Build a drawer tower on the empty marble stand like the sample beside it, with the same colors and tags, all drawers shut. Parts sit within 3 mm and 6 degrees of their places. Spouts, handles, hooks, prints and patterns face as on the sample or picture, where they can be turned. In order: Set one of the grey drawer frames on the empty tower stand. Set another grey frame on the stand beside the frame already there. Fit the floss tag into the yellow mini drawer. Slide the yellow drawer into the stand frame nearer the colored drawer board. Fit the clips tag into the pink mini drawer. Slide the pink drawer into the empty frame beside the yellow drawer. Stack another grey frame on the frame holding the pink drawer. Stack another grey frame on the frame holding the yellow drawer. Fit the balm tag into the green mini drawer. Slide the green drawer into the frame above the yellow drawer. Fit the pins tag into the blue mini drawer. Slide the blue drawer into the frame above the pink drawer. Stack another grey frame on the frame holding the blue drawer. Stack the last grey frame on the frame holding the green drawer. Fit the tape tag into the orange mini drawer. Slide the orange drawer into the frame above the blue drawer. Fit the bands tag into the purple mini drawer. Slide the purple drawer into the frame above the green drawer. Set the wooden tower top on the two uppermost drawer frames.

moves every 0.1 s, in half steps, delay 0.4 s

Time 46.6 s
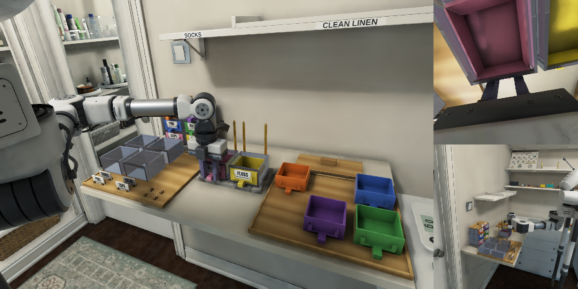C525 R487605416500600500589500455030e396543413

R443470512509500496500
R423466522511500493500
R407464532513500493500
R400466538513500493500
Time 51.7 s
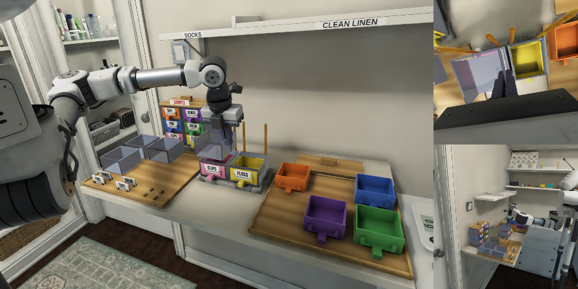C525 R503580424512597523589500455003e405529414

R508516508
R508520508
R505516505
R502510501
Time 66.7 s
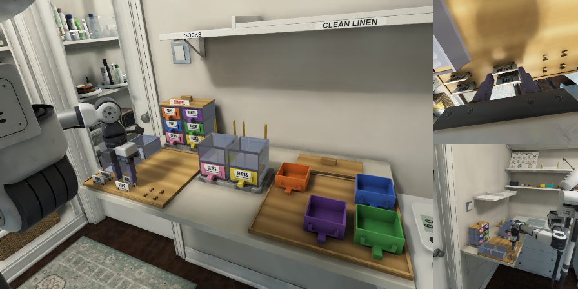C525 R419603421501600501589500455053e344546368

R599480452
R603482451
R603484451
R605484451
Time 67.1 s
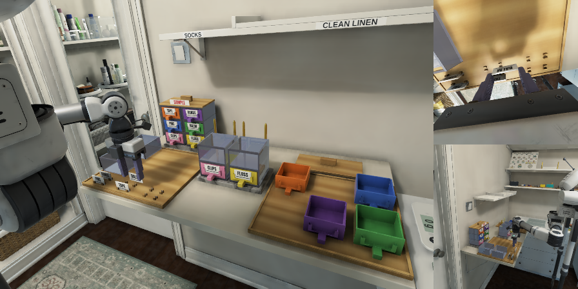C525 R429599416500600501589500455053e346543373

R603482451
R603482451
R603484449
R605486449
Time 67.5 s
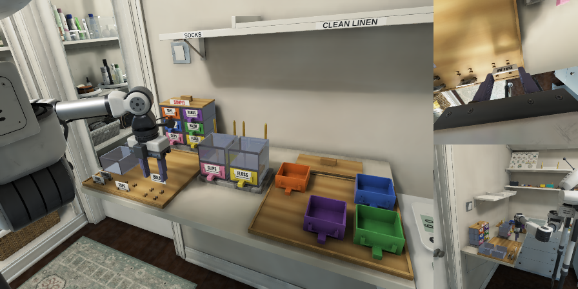C525 R452595405500600501589500455053e362540392

R605486449
R603488451
R603490449
R602492447
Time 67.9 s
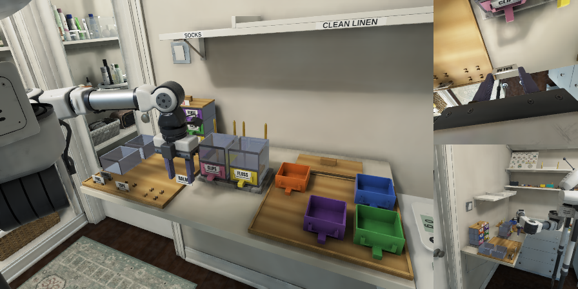C525 R471592396500600501589500455053e377536403

R602496445
R601498443
R601498443
R601498443
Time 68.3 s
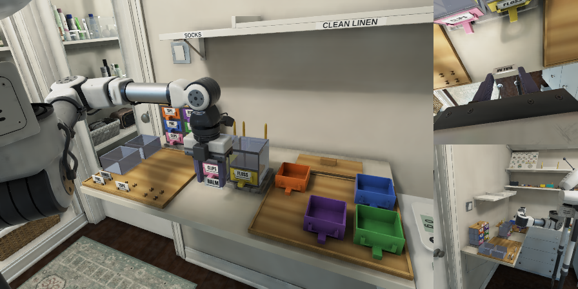C525 R492590385500600501589500455053e402532414

R602498445
R602500445
R602500445
R601502443
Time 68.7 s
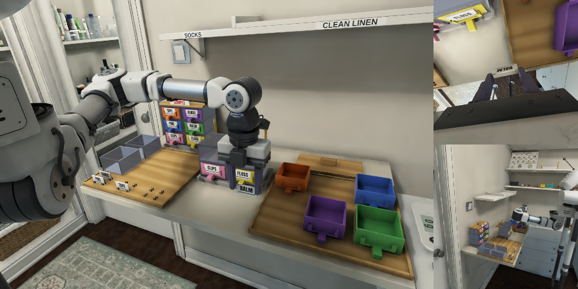C525 R512589373500600500589500455053e428530416

R602502445
R602502445
R602504445500500500500
R602506445
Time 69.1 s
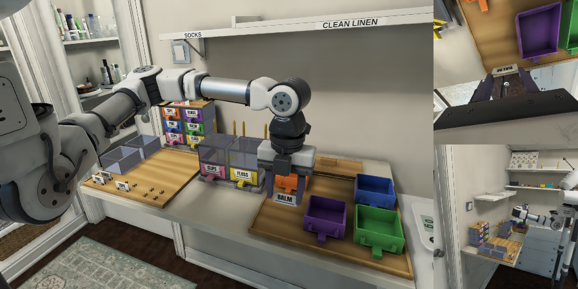C525 R533589362500600500589500455053e453529411

R598506446
R593506452
R573504463
R551504475
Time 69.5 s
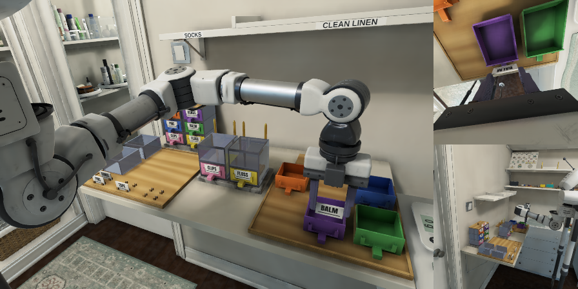C525 R556590349500600500589501455053e479530397

R524504490
R508502498
hold
R500500500
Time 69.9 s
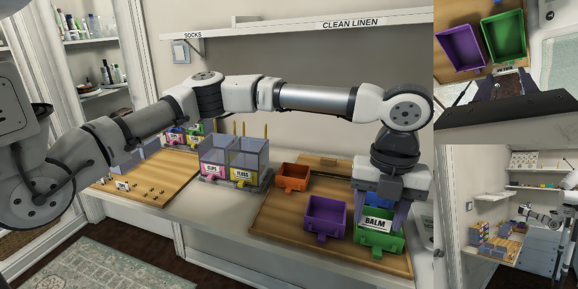C525 R571591341500600500589500455053e491532387

R500502500
R500514500
R500528502498500500500
R501536504
R503534503
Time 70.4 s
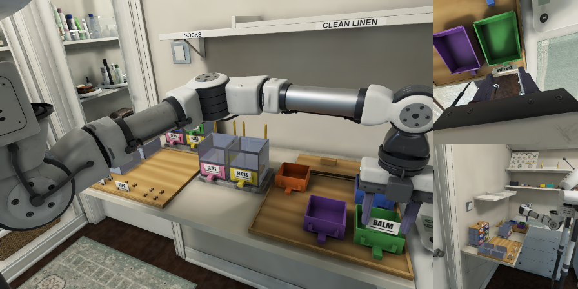C525 R573591340500600500589500455053e493532384

R500530502
R500526500
R500518500
R500510500500500500510
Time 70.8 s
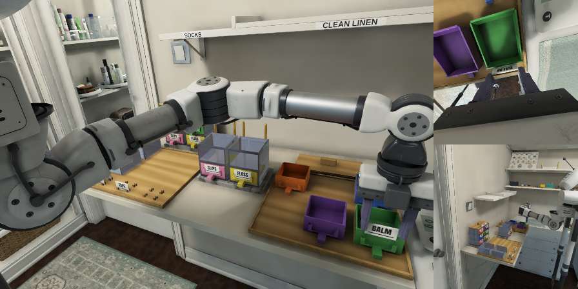C525 R573595340500600500589500455053e493535385

R500504500500500500509
hold
hold
hold
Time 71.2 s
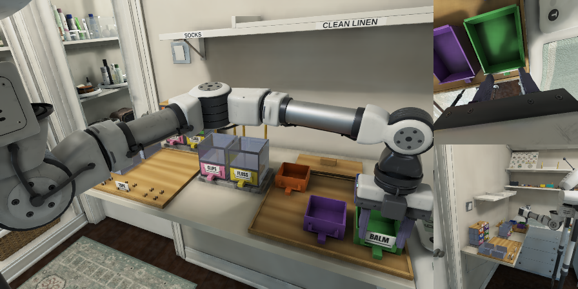C525 R573601341500600500589500455053e493538385

hold
hold
hold
hold
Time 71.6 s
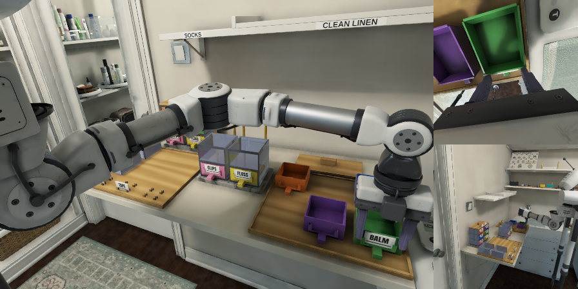C525 R573601341500600500589500455062e493538385

hold
R496500493
R494500485502500500466
R495508487
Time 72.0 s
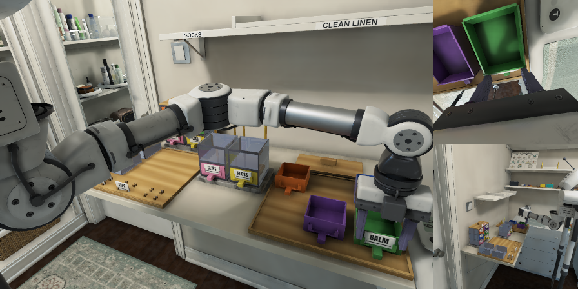C525 R573601341500600500589500455062e493538385

R497518495500500500500
R498528500
R500530502
R502528501
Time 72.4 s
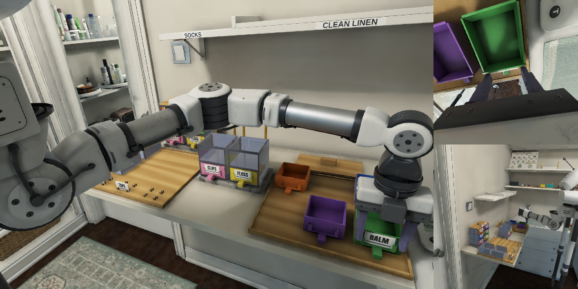C525 R572601339500600500589500455062e493538385

R502522501
R500512500
hold
R500500500
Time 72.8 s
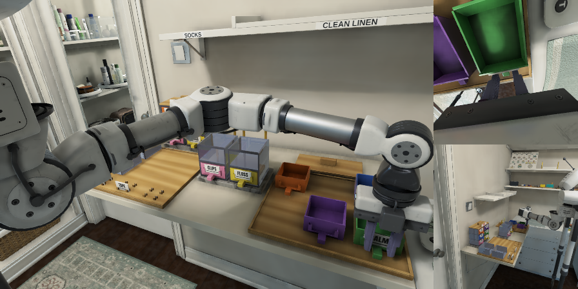C525 R572607339500600500589500455028e494541385

R500500500500500500472
hold
R500500500
hold
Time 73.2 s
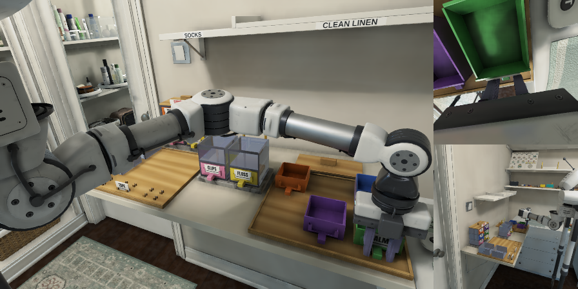C525 R572609339500600500589500455028e494541385

hold
hold
hold
hold
R500482500
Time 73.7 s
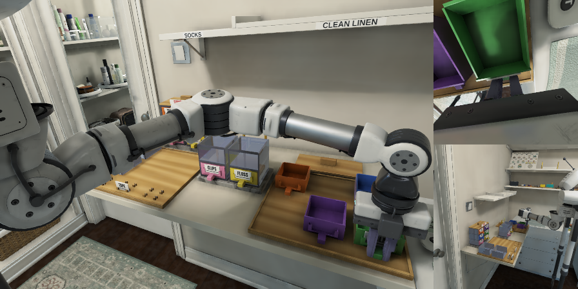C525 R572609339500600500589500455015e494541385

R498462500
R493436504
R482424509
R463424516
R442434525
R421446537
R406460544
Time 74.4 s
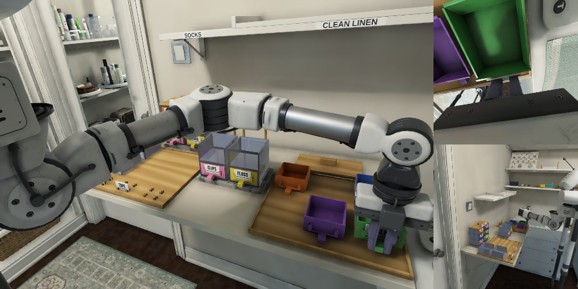C525 R572602339500600500589500455015e493538385

R397476551
R396490553e403498564
R394500556
R395508558
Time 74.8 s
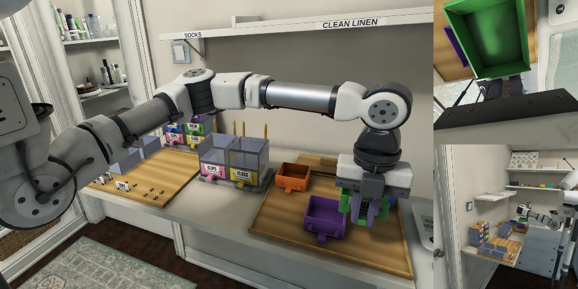C525 R561589344501600500589500455015e484530393

R395512559
R397514559
R399516558
R400514560
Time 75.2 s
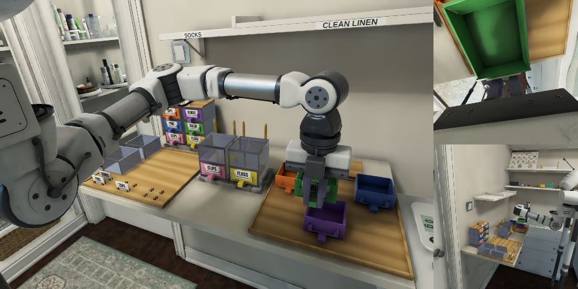C525 R537586356501600500589499455015e459528409

R402512562
R408510558
R427508545
R450506531
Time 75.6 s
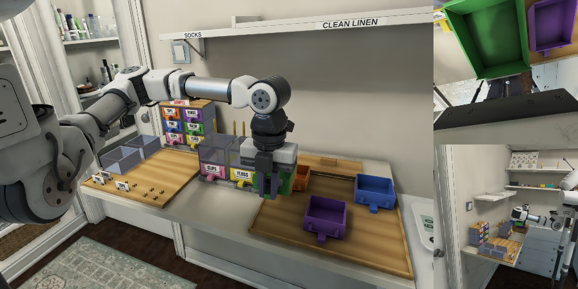C525 R519588367500600500589500455015e441529414

R475502517
R491500506
hold
R500500500502500500500
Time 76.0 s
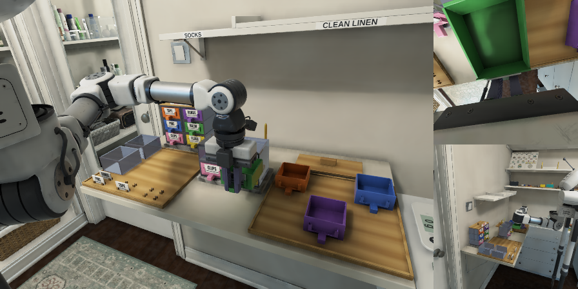C525 R501590378500600500589500455015e418532416

hold
hold
R504500509
R512500522
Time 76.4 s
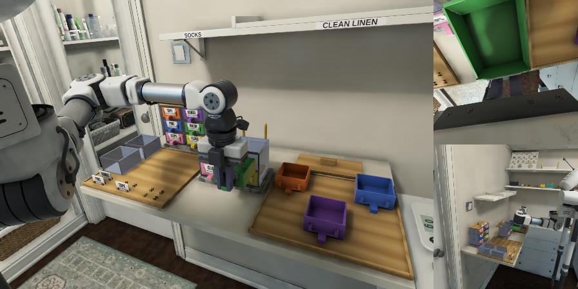C525 R498591380500600500589500455015e414532416

R516500531
R520500536
R525500551
R531502564
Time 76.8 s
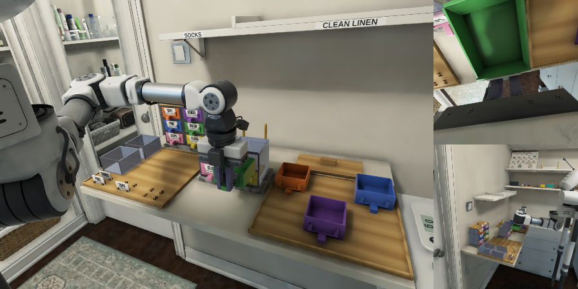C525 R498591381500600501589500455015e414532416

R534502570
R533502564
R525500551
R518500537
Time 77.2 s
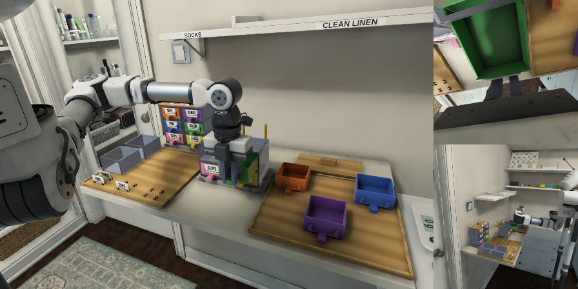C525 R503591390500600500589500455015e416533416

R509500520
R504502509500500500515
R503500503
hold
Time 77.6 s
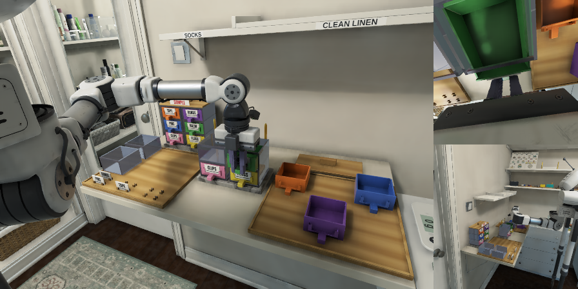C525 R509591401500600500589500455015e418534416

hold
hold
hold
R496490493
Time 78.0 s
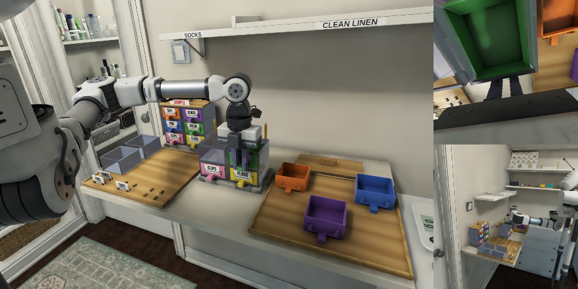C525 R510592404500600500589500455022e420534416

R490478486500500500536
R480476486
R467482494
R441486503
R415488507
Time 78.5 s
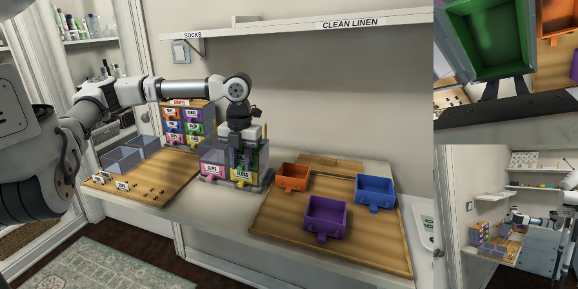C525 R510591404500600500589500455030e419534416

R395488510
R390490513
R388492516
R388492516
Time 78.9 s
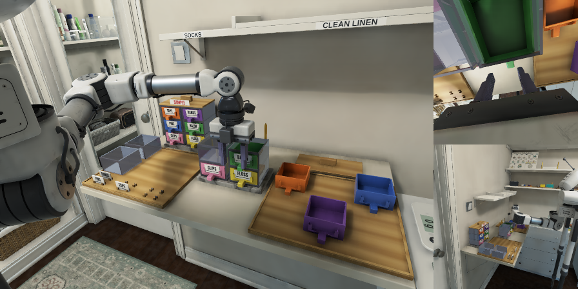C525 R501586403500600501589500455064e407531415

R387494516
R387498518
R388506520
R390512524
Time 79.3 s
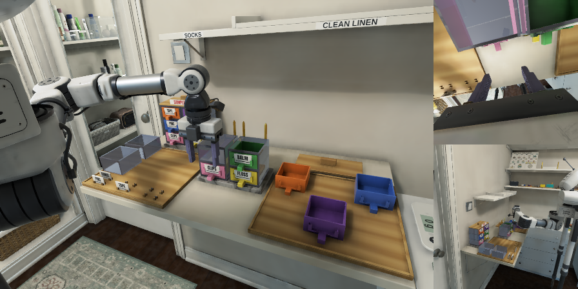C525 R481585405500600501589500455066e390532409

R391518526
R391524527500500500500
R394526529
R394526529
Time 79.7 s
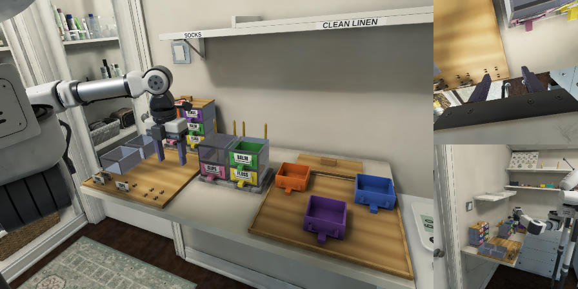C525 R456585410500600501589500455066e363536393

R393526527
R391526527e454530423
R391526527
R393526527
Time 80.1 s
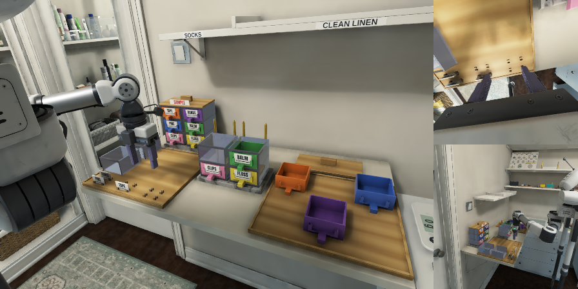C525 R434589416501600501589499455066e349542377

R395524526
R402522527
R422518520
R448512513
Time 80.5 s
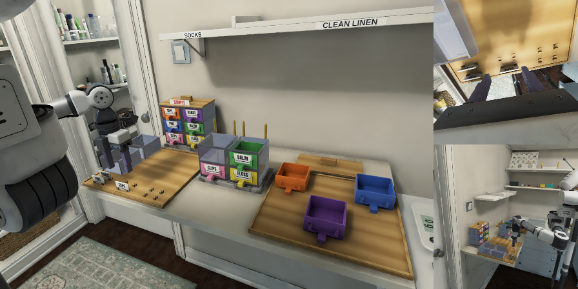C525 R414594421501600501589500455066e342546365

R475506506
hold
hold
R500500500
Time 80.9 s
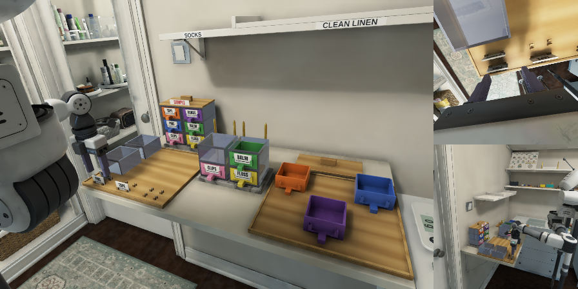C525 R394599426501600501589500455066e338549353

R500502500
R500512500
R500524500
R500528500
R500522500
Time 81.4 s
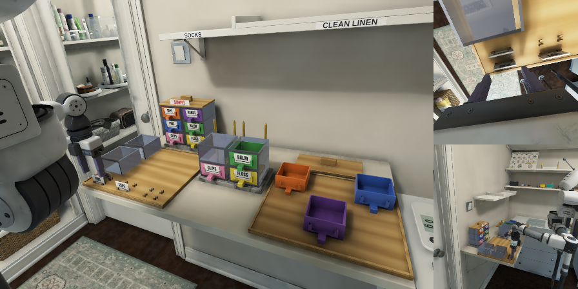C525 R392599427500600501589500455066e338549353

R500512500
hold
hold
R500500500500500500483
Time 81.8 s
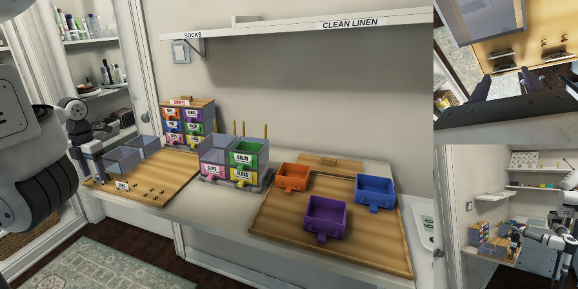C525 R392603427500600501589500455066e338551353

hold
hold
hold
hold
hold
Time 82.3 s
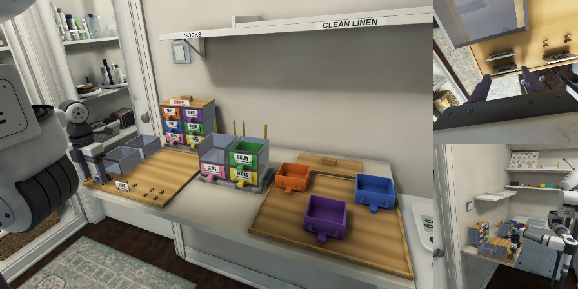C525 R392605427500600501589500455066e338552353

R500488500500500500495
R504476499
R520470497
R541474492
R569470487e511492534
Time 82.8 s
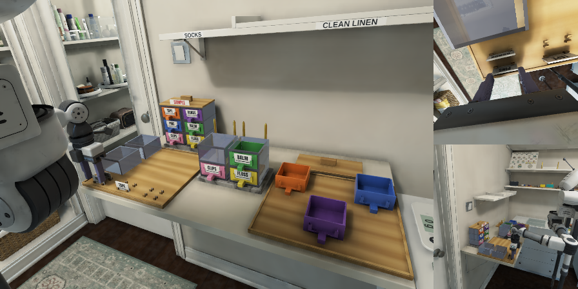C525 R392604427500600501589500455053e338551353

R590466479
R603466476
R605468475
R607470475
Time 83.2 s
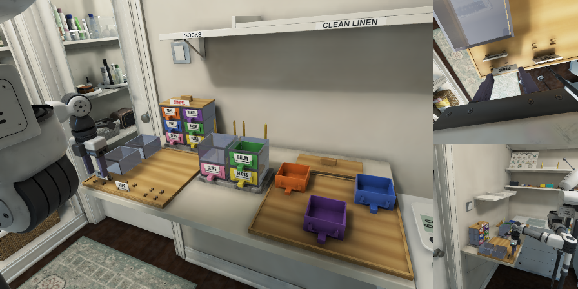C525 R399598425500600501589500455053e339548357

R607472475
R609476473
R611478472
R611482472
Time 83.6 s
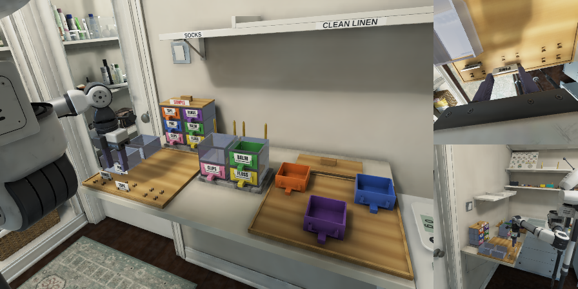C525 R418592421500600501589501455053e343545366

R610484470
R610488468
R609492466
R609496466
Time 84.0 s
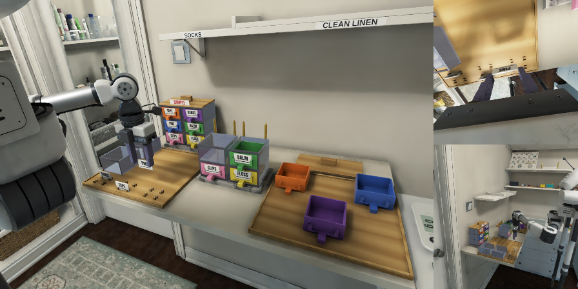C525 R440587415500600501589500455053e353540382

R610500468
R610502468
R609504466
R609506466
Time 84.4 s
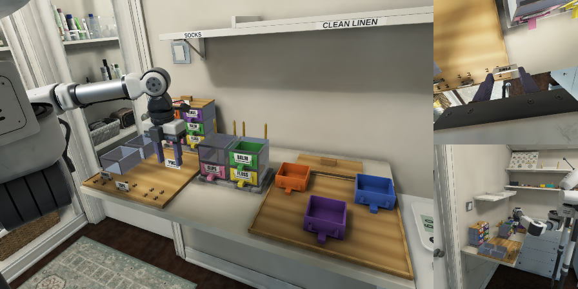C525 R462585408500600501589500455053e369535398

R610506468
R610506468
R610506468
R610506470500500500500
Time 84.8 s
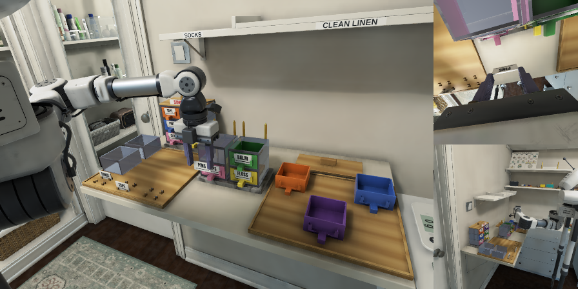C525 R487586400500600500589500455053e397532412

R610506470
R610504470
R610504470
R611504472
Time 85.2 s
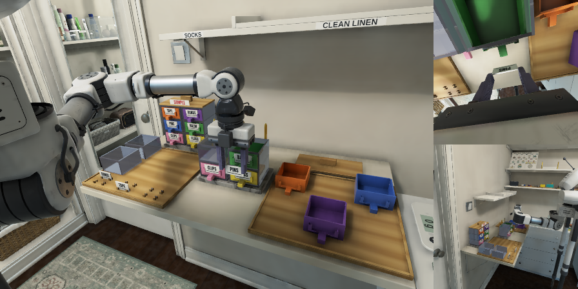C525 R507587394500600500589500455053e415531416

R611506472
R611506474
R611506474
R611506474
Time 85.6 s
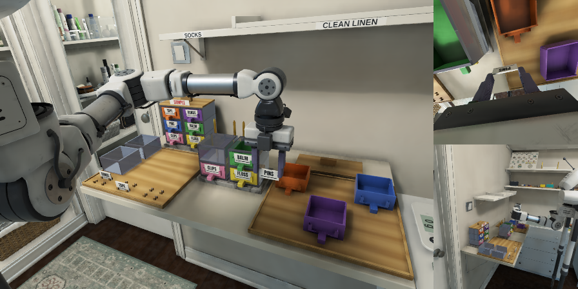C525 R532588387499600500589501455053e445531414

R611506474
R611506474
R611506474
R609506474
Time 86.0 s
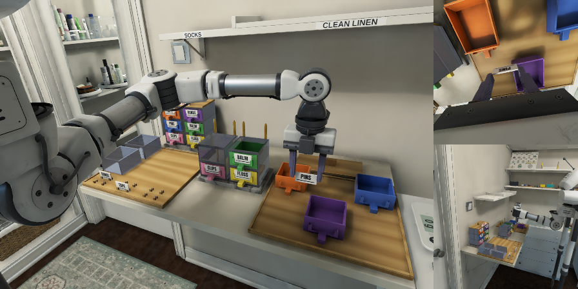C525 R552589382499600500589501455053e462532408

R601506476
R578506482500500500500
R553504491
R528502497
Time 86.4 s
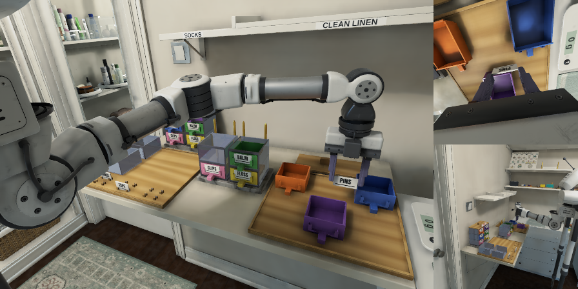C525 R575590376500600500589500455053e483534395

hold
hold
hold
hold
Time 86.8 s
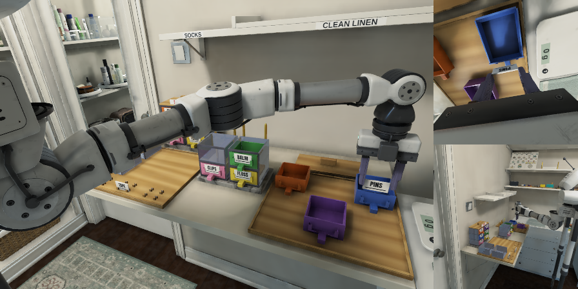C525 R590591373499600500589500455053e499536377

R500514502
R503528503
R503538505
R503534503
R500530500
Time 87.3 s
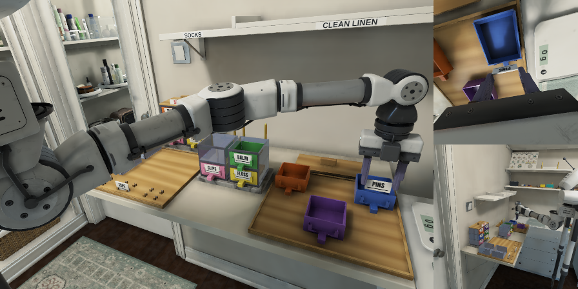C525 R590591373500600500589500455053e499536377

R500526500
R498520500
R500512500500500500510
R500504500500500500509
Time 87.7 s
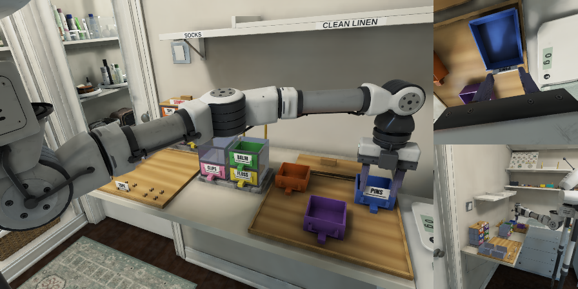C525 R590597374500600500589500455053e500540377

hold
hold
hold
hold
